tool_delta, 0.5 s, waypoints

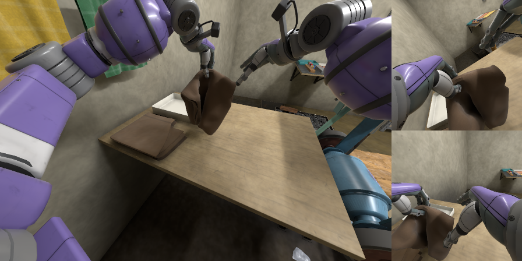R 154 111 457, -54 76 37, 36 -18 91, 96, tips 15 -12 123, 21 105 124, 4 106 126, -13 107 122. L 43 129 513, 11 97 20, -41 23 -88, 4, tips 16 -43 121, 21 -62 125, 5 -63 125, -12 -59 122. Base. Head 31 37. Camera 422, 0 60 80, 100 0 0

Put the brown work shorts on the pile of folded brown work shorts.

R503501578499502500500t500500500i500500500m500500500r500500500 L500500499500500500496t502480490i499516494m499508497r500501500 B500500500 E499500
